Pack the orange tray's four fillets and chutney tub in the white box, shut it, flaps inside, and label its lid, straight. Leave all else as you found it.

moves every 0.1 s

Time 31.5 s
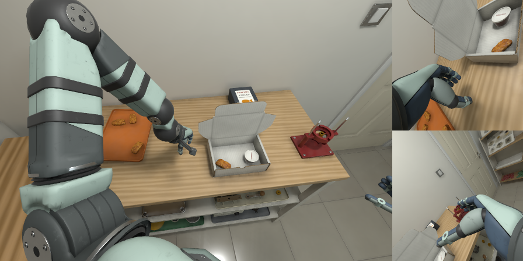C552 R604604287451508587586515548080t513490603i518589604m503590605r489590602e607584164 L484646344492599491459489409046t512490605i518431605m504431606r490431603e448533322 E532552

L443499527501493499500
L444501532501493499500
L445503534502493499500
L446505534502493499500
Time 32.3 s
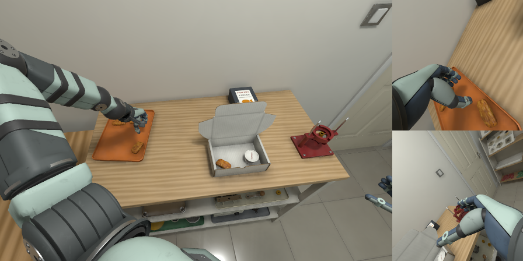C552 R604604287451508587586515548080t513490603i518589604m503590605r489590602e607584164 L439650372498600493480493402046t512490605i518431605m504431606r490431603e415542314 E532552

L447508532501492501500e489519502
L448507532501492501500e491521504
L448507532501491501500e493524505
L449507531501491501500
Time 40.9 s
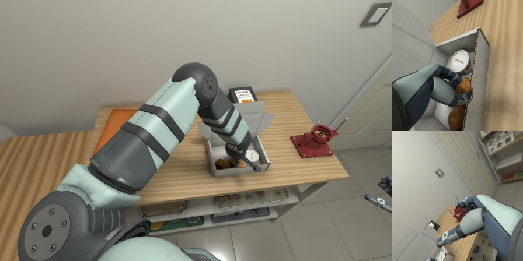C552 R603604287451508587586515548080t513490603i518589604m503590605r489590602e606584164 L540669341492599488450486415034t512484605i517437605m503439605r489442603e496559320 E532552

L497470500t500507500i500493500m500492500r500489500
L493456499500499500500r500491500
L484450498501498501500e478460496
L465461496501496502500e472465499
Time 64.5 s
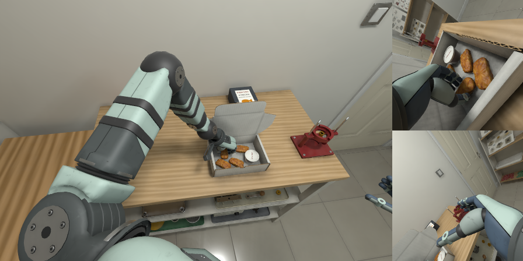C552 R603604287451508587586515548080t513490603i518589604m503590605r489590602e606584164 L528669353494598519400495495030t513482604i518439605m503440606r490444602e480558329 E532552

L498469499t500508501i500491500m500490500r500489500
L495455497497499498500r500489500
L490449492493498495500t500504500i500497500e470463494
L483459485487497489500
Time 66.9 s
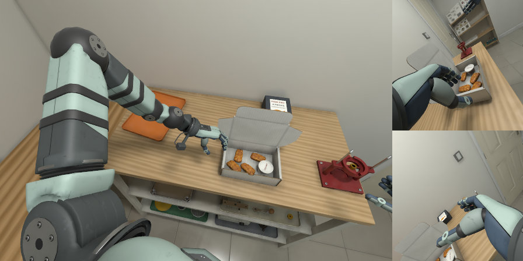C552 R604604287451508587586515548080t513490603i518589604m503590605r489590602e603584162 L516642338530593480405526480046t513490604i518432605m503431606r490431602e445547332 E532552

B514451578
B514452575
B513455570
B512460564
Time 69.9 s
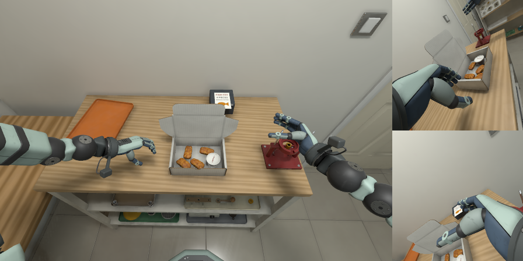C552 R556604334412508547547515587080t513490603i518589604m503590605r489590602e624584232 L455642330536593499431526433046t513490604i518432605m503431606r490431602e399547284 E500552

R492498503501500500500 L500499501497496496500
R484498507 L500498504493492491500t500503500i500496500m500497500r500496500
R477497512502500499500 L500498506490489486500t500507500i500493500m500493500r500493500
R470497514502501499500 L500499507488487483500t500510500i500490500m500490500r500490500
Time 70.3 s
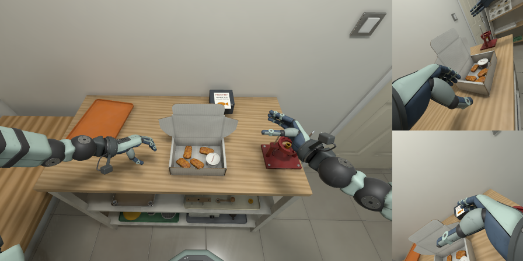C552 R550603338412508547547514587080t513490603i518589604m503590605r489590602e623569248 L455641332547588495441527424052t512493604i518428605m503428606r490427602e395550284 E500552

R464496516503501500500 L500499507486485481500t500511500i500490500m500489500r500489500
R461495517503500501500 L501498507486485481500t500511500i500492501m500489500r500490500
R461495517503500501500 L502497506486485481500t500511499i500492500m500489500r500492500
R462496518503500500500 L502497506487485481500i500493499r500493500
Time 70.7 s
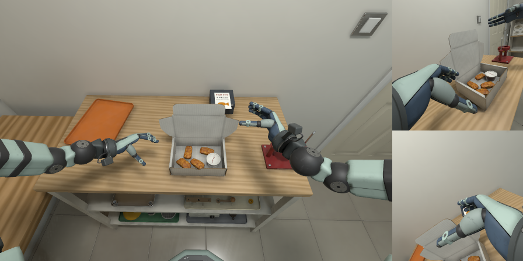C552 R535602345412506547548511587080t513490603i518589604m503590605r489590602e613562271 L456640335570570491466522409080t512507604i518415606m503414606r489414602e391560282 E500552

R462496518503500500500 L502499505487485481500
R461495518503500500500 L502499506487485482500
R461495518503501500500 L503499507486485482500
R462495518504501500500 L503498508486484481500
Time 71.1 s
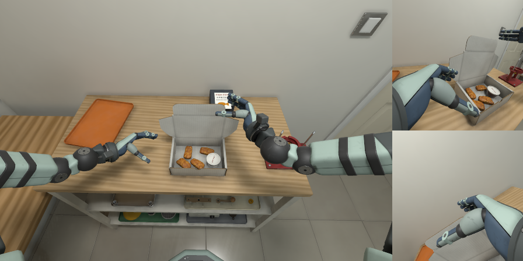C552 R519600354412504548548507588080t513490603i518589604m503590605r489590602e599561287 L458639338588547497492509401081t512511603i518411604m503410606r489410602e388568280 E500552

R462496518503500500500 L503498510487484481500
R463496518503500500500 L504498513488484481500
R463495518503500500500 L504498520490484480500
R464496517503500500500 L504499528492484481500
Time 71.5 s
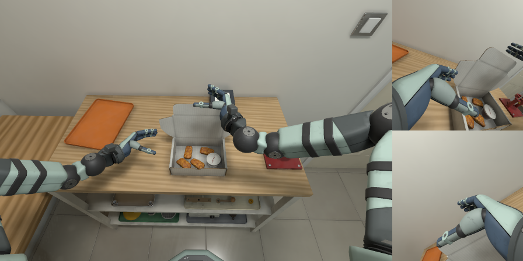C552 R502598362412502548548503588080t513490603i518589604m503590605r489590602e585562297 L459638345597521513515490402081t512511603i518411604m503410606r489410602e389577281 E500552

R468496515503501500500 L503499541498486486500
R473497513 L502499551504489492500
R479497510501500500500 L502499546506492496500
R485497507502500500500 L502498533505494498500
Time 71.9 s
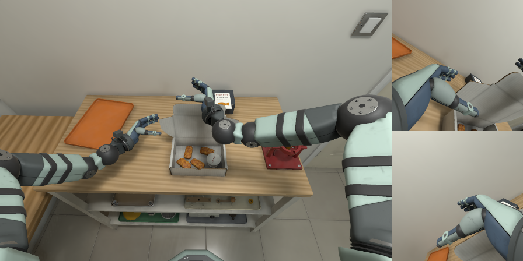C552 R490597368412500548548501588080t513490603i518589604m503590605r489590602e574563301 L459637364596506529530488405081t512511603i518411604m503410606r489410602e397586288 E500552

R493498502 L502498516503497500500
hold
R501499498
hold
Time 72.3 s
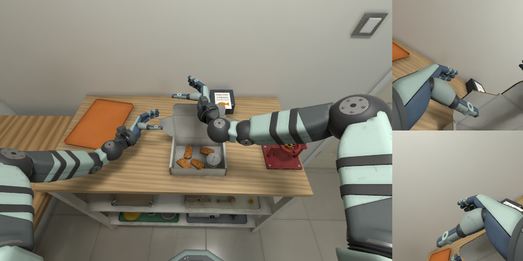C552 R488597369413500548548500587080t513490603i518589604m503590605r489590602e572564302 L459637369595505532532491406081t512511603i518411604m503410606r489410602e399588290 E500552

hold
hold
R501500499 L502499500
hold
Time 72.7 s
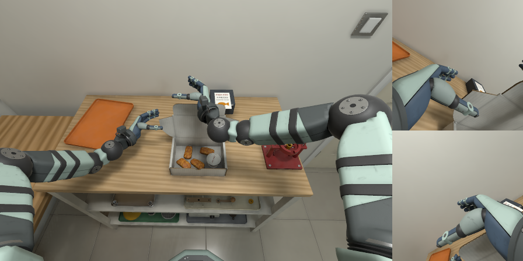C552 R488597369413500548548500587080t513490603i518589604m503590605r489590602e572564302 L459637369595505532532491406081t512511603i518411604m503410606r489410602e400588290 E500552

hold
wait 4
R502500499
hold
hold
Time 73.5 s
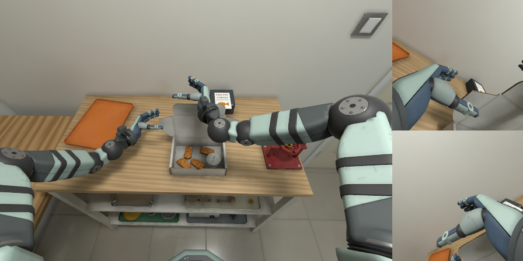C552 R488597369413500548548500587080t513490603i518589604m503590605r489590602e572564302 L459637369595505532532491406081t512511603i518411604m503410606r489410602e400588290 E500552

hold
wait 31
R500506498
R500513497
R500515495
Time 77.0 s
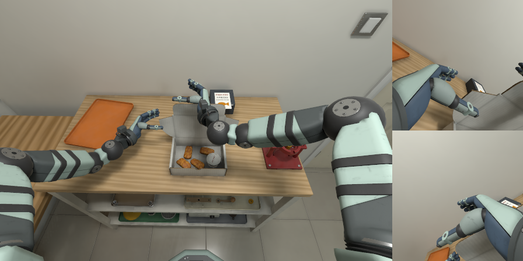C552 R488601369412500548548500588080t513490603i518589604m503590605r489590602e571566303 L459637369595505532532491406081t512511603i518411604m503410606r489410602e400588290 E500552

R501512492501499500500 L501499499
R501509487
R501509482501500500500
R502511481502500500500e493510502
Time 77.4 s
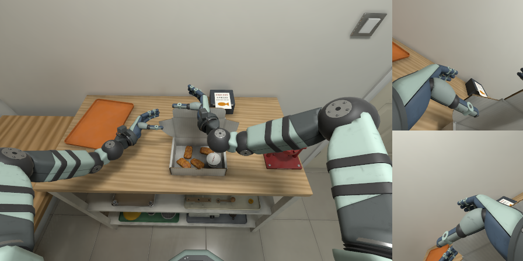C552 R488603364412500548548497588080t513490603i518589604m503590605r489590602e569567304 L460637370595505532532491406081t512511603i518411604m503410606r489410602e400588291 E500552

R502513482502500501500
R502515484502500502500
R502517485
R502520486502499503500
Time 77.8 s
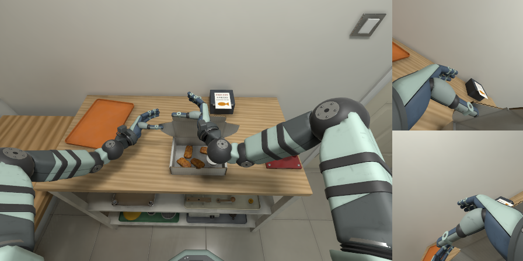C552 R488605357412501548548494587080t513490603i518589604m503590605r489590602e566568306 L460637370595505532532491406081t512511603i518411604m503410606r489410602e400588292 E500552

R502522489504499504500e486535503
R501521491508499505500e491551501
R500517490511498505500e505565494
R500515488515498504500e514574485
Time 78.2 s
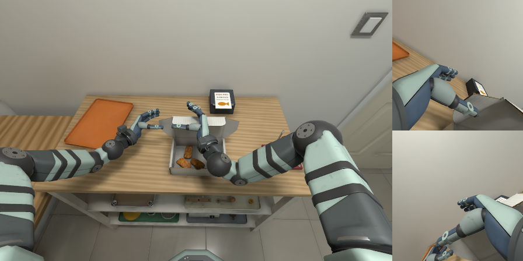C552 R487612352412495547547486587080t513490603i518589604m503590605r489590602e564584304 L460637370595505532532490406081t512511603i518411604m503410606r489410602e400588290 E500552

R502515489518499503500e511573478
R502518491520500502500e502564476
R501519494519500502500e494553476
R501519496518500502500e490544477
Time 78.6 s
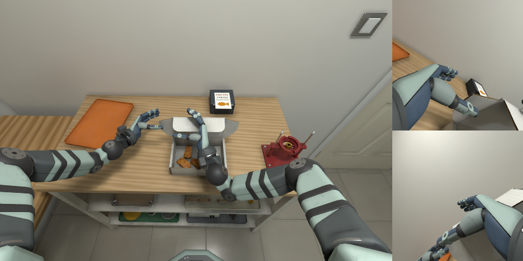C552 R488619349412482544548463580080t513490603i518589604m503590605r489590602e567610296 L459637370595505532532491406081t512511603i518411604m503410606r489410602e400588290 E500552

R501518498516500501500e486537479
R501518500513499501500e485531481
R502515500508499501500e489524484
R508505492501500501500e509512488 L503499499
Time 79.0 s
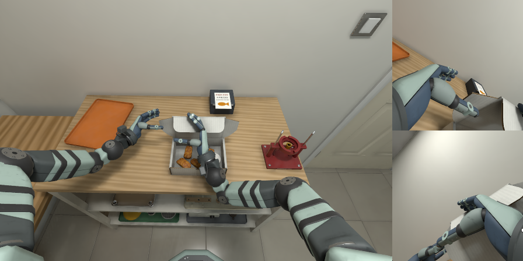C552 R488625349412475540547451573080t513490603i518589604m503590605r491590602e562622289 L460637370595505532532491406081t512511603i518411604m503410606r489410602e400588291 E500552

R516491482495500501500e531501491 L505500499
R524478474491500501500r498500500e547495488 L507499499
R529474470490499501500e553494481 L508499498
R538482475488498501500e555490477 L508499497
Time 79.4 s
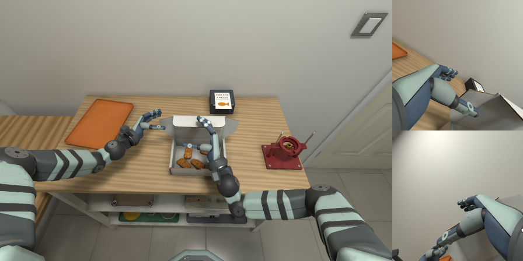C552 R498617338412480543547461579080t513490603i518589604m503590605r489590602e579621283 L462637369595505532532491406081t512511603i518411604m503410606r489410602e400588291 E500552

R546494486486497500500e555480479 L508499497
R550506497486496500500e551472481 L508500499
R551513504486495499500e545466483 L509500500500499500500
R551517508485495499500r500501500 L510500499
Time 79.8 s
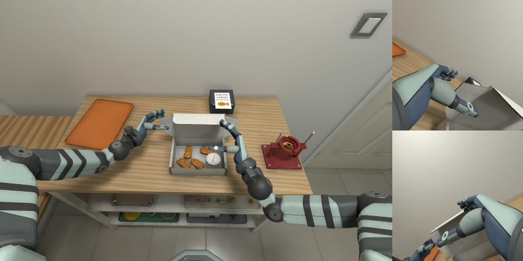C552 R518620338409490541542478588080t513490603i518589604m503590605r490589602e601610274 L465637369595505532533490406081t512511603i518411604m503410606r489410602e402588292 E500552

R551518508485496499500r499501500 L511500498
R549518512486496499500r499501500 L510499498
R544518518486496499500 L509499498
R533518530487497499500 L507499498
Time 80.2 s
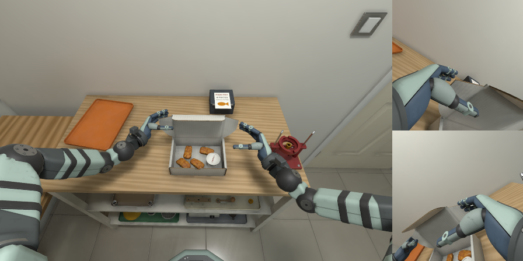C552 R538628345407499536536497593080t513490603i518589604m503590605r489591602e613597266 L469637369594505532533491406081t512511603i518411604m503410606r489410602e403588293 E500552

R521518540489498499500 L507500499
R508517547492499499500 L506501499
R497515547494500499500 L505501499
R480510537496501499500 L505500498
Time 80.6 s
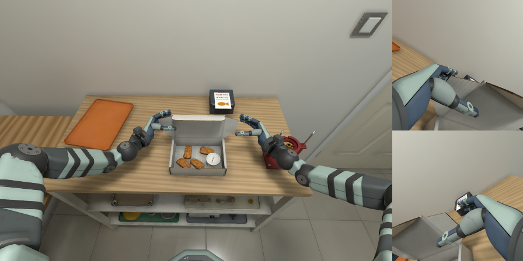C552 R540636364406504535535507593080t513490603i518589604m503590605r489591602e608596274 L472638369594505532533491406081t512511603i518411604m503410606r489410602e405589293 E500552

R465505523497501499500e475511524 L504499498
R462502509 L504499498
R469501501 L503499498
R482499499 L502499498
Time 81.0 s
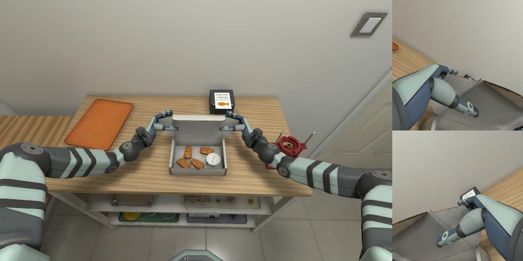C552 R526637368406505535535509593080t513490603i518589604m503590605r489591602e600600282 L474638369594505532533491406081t512511603i518411604m503410606r489410602e406589294 E500552

R493499499
hold
hold
hold
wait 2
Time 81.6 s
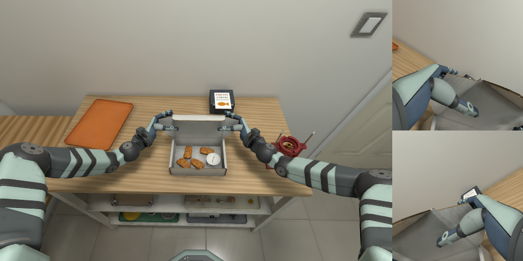C552 R526637368406505535535509593080t513490603i518589604m503590605r489591602e599600282 L474637369594505532533491406081t512511603i518411604m503410606r489410602e406589294 E500552

R499499498 L499499498
hold
hold
hold
R500499499
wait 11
R496497497500501500500 L505500499501499500500
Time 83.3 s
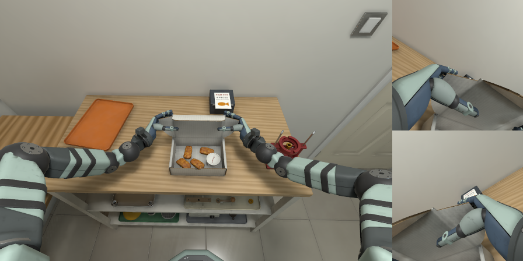C552 R525637368406505535535509593080t513490603i518589604m503590605r489591602e599600282 L474637368594505532533491406081t512511603i518411604m503410606r489410602e405589294 E500552

R493496495500503500500 L509500500
R492497495500506500500 L509499499500496500500
R493499494500508500500 L507499497500493500500
R491499492501509500500 L508499493500491499500
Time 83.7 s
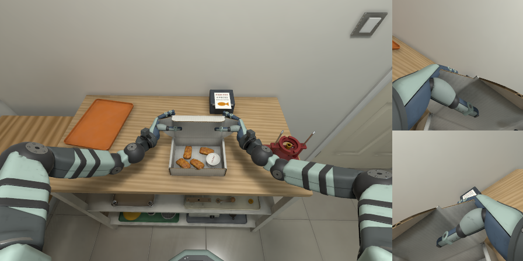C552 R523636367410505543543509590080t513490603i518589604m503590605r489591602e598601282 L476638369592505538538491408081t512511603i518411604m503410606r489410602e407590295 E500552

R488499489501509500500 L510499489500491499500
R485498487500509501500 L514499487500490499500
R483498488500510501500 L517498487500489499500
R485500490500513500500 L516499489500487500500
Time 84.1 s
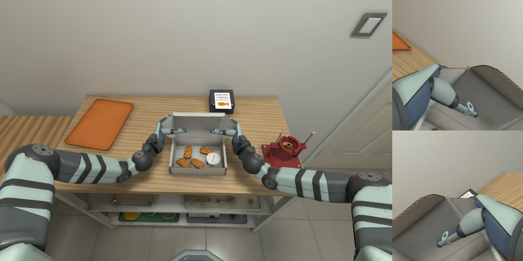C552 R520636364416505555555509583080t513490603i518589604m503590605r489591602e596605283 L480637365586505551551491415081t512511603i518411604m503410606r489410602e410593296 E500552

R486500491500514500500 L515500490500485500500
R486500493500515500500 L514500492501484499500
R487500495500515501500e468524505 L513499494501485499500
R489499497500512501500 L511499496500487500500
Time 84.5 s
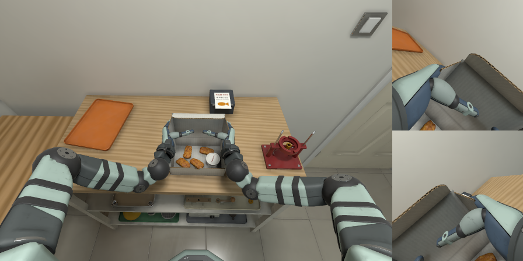C552 R515636361430505571571509570080t513490603i518590604m503590605r489591602e585613285 L484638363573505568568491427081t512511603i518410604m503410606r489410602e419599297 E500552

R491499497500508500500 L508499498500491500500
R499499497500500500500 L501499498500499499500i499502501
R507499498500493500500i500496502 L492499498499507499500i499504501
R517498497495489501500i500495502 L482498497495511499500i499505502
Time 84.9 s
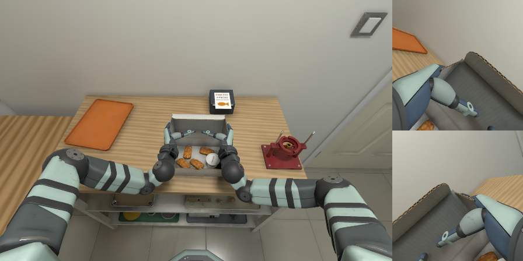C552 R516636361431505572572509568080t513490603i518590604m503590605r489591602e585614285 L484638362571505570570490430081t512511603i518410604m503410606r489410602e419600297 E500552

R526497495489489502500 L474497495490512498500i500502501
R529495492485490503500i500501500 L471496493485511498500i500499500e449467480
R529495492484491503500 L471496492483509498500
R529495493484490501500 L471495494483509500500
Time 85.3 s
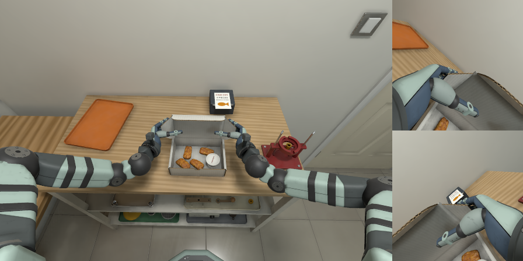C552 R526635359421514559561526575080t513490603i518588605m503590605r489591602e604599278 L473637360581514557558474423081t512511603i518411604m503410606r489410602e399587290 E500552

R528496495486489498500 L472496496485511503500
R525497498490487494500 L475498499490513507500
R521499501495485491500 L479499501496515510500
R517499503499484489500 L483498503500516511500
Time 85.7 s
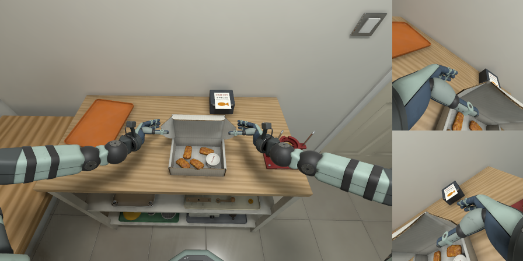C552 R537634357413528541549533581080t513490603i518588605m503590605r489591602e613588271 L463636359588528539546467418081t512511603i518411604m503410606r489410602e390576283 E500552

R513498504502484488500 L486498504503516512500
R511497504504485488500 L488498504504515512500
R511498504504485488500e501495500 L489498504504515512500
R510498503504485489500 L490497504504515511500
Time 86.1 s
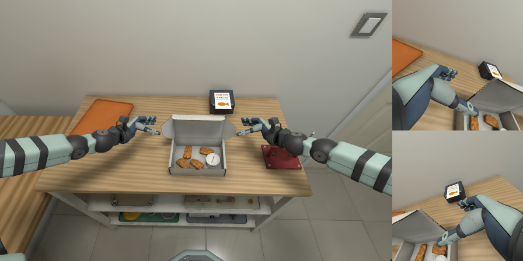C552 R542634359412542523534522591080t513490603i518588605m503590605r489591602e614584270 L458636361589542520531477408081t512511603i518411604m503410606r489410602e389571282 E500552

R509498503503486490500 L490498503504514510500
R507498503503489491500 L492498502504511508500
R505498502502492494500 L495498502503508506500
R503499500501496497500 L497499500
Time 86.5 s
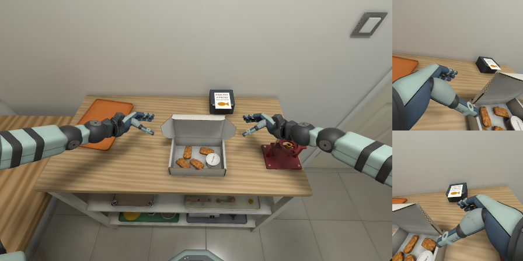C552 R545634360415552510521515597080t513490603i518588605m503590605r489591602e613581272 L454635362585552508518485403081t512511603i518411604m503410606r489410602e390568282 E500552

hold
hold
hold
R497499500501496497500t500501501i500498501m500498500r500498500 L502499500502504503500t500493502i500502501m500502500r500502500
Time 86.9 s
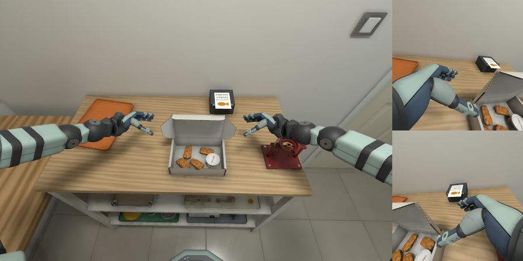C552 R546634360416553510520515597080t513490603i518588605m503590605r489591602e613581272 L454635362585552507517485403081t512511603i518411604m503410606r489410602e390568282 E500552

R495500502503492494500t500505501i500495501m500495500r500494500 L505500502503508506500t500490501i500505501m500506499r500505500
R493500503504489491500t500508501i500492500m500492500r500491500 L508501503504511509500t500488501i500508501m500509500r500508500
R491501503504487490500t500511501i500490500m500490500r500490500 L509501503505514510500t500488500i500509500m500510500r500510500
R491500504505486489500t500510501i500490500m500489500r500490500 L509500503505515511500t500489500i500510500m500510500r500510500
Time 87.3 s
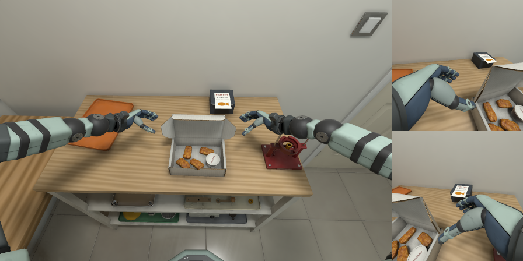C552 R543634361422562500507508599071t513496604i518578605m503581605r489581602e610579276 L457636363579562497503492400065t513498605i517420605m503419605r490419602e394566286 E500552

R490500503505485489500i500495500m500489500r500490500 L509500502505515511500t500495500i500510500m500510500r500511500
R490500503505485489500t500503499i500496500m500495500r500495500 L510500502506515511500t500496500i500505500m500505500r500504500
R490501503505485488500t500503498i500496500m500495500r500495500 L509501502506516511500i500505500m500505500r500504500
R490501503505485488500t500503499i500501500m500499500 L509501502506516511500t500495500i500502500m500501500r500503500
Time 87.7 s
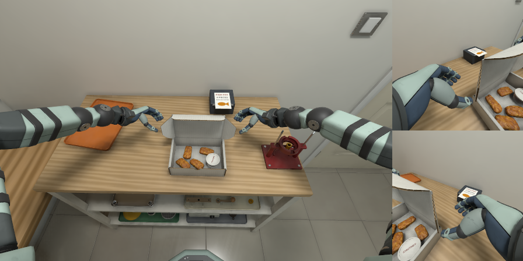C552 R539635362434575489486501599054t513505605i518571606m503572605r489572602e605576283 L460637364566574486481499402050t513491605i517429605m503428605r490427602e401563291 E500552

R490500503505485488500t500507500i500494500m500495500 L510500502505515512500t501484498i500508499m500504499
R490500502505485488500t499500500i500499500m500499500 L510500502505515512500t500499500i500501500m500501500
R490500502505485489500t500502500i500498500m500499500 L510500502506515511500t500505500m500501500
R490501502504485489500 L509501502505515510500
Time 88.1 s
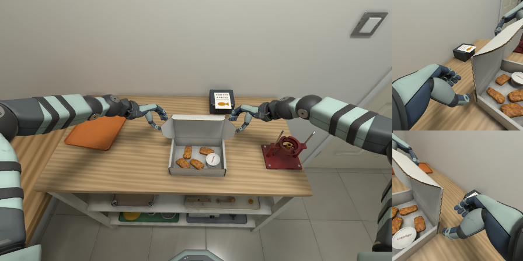C552 R536636364451585482464499593048t512508605i518569606m504569605r489570602e598571289 L464638365548585480459501409042t513486604i517432605m503430605r490430602e409560296 E500552

R490501502504486489500 L509501502505514510500
R492500502504489491500 L508501501504511509500
R494500500503492494500 L506500500503508506500
R495499497501496497500 L505499496502505503500
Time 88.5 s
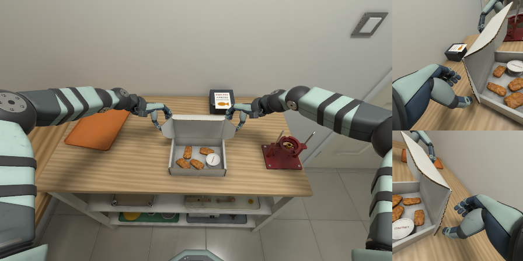C552 R533637365466592480449500586047t513509605i518569606m504569605r489570602e591568293 L467639366533592478445500417046t513490604i517431605m503431605r490430602e417558299 E500552

R495499494 L505499494
R494499492501500500500 L505499492501500500500
R494499491502500500500e504505498 L505499490501500500500
R493499489503500500500 L506499489502500500500e496499498
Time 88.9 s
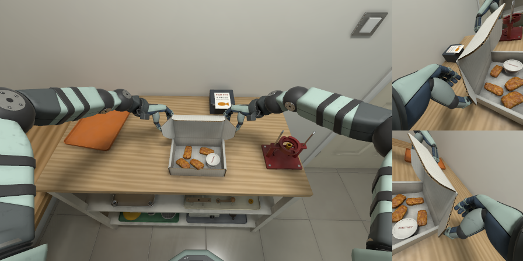C552 R530637362467592481448499585047t512509605i518569606m504569605r489570602e592568293 L469639364532592479443501418046t512490604i517431605m503431605r490430602e417556299 E500552

R492500489503500500500 L507499489503500500500
R490500490 L508500490
R488499492501500500500 L510500492501500500500
R487499495 L512500495
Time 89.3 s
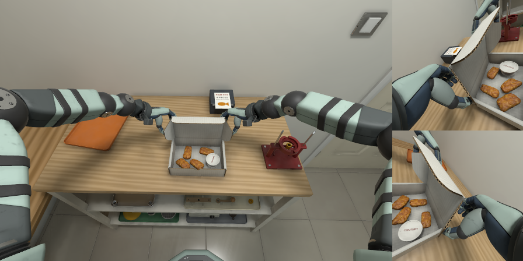C552 R527637359467593484448497585047t512509605i518569606m504569605r489570602e594568292 L473639360532593481443503418047t512491604i517431605m503431605r490430602e416555298 E500552

R486499498 L514499497
R485500500 L515500498
R486500500t502502500 L514500499
R491500500t503503500 L508500499t502498501
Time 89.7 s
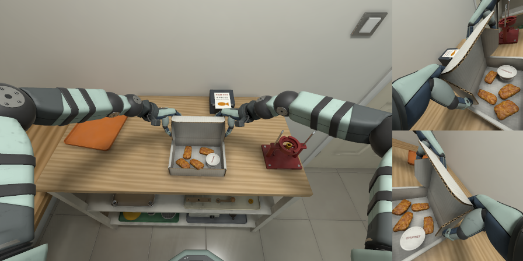C552 R521637359467593483448497585049t511507604i518569606m504569605r489570602e591568294 L478639360532593481443503418049t511493604i517431605m503431605r490430602e419554299 E500552

Rt503504500 Lt503497501
Rt503505500 Lt503496500
Lt502494500i500503500m500501500r500503500
Rt502505500 Lt501486498i500508499m500504499r500506500
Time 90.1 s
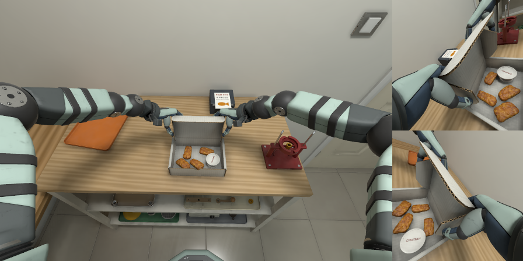C552 R520637359467593483448497585048t513508604i518569606m504569605r489570602e590568295 L479639360532593481443503418048t512491605i517431605m503431605r490431602e419554299 E500552

Rt502505500 Lt502479497i500512499m500506499
Lt501484498i500510499
L500499499t501491499i500509499m500505500r500503500
Rt501504500 Lt500498500m500504500r500506500
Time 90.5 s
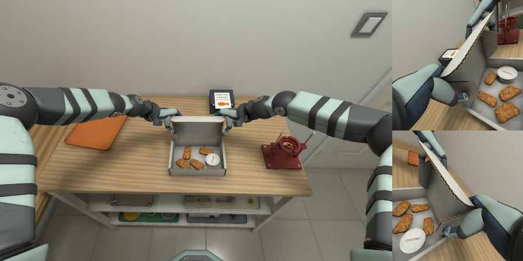C552 R520638359467593483448497585047t513509604i518569606m504569605r489570602e590568294 L479639360532593481443503418031t513480604i517436605m503437604r490436602e419554299 E500552

Lt499500500i501506499r500507500
L500499498501500500500t499501500i501504500m500500501
Lt499501500i501502500
Lt500501500i500502500
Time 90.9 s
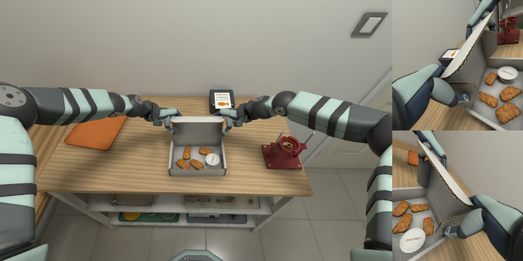C552 R520638359467593484448497585046t513510604i518569606m504569605r489570602e590568294 L479639360532593482443504418033t512484604i518437605m503439605r490443602e419554299 E500552

Rt500503500 Li500502500m500499500
hold
hold
R499500497503499500500 L500501497502500500500t501499500i500501500
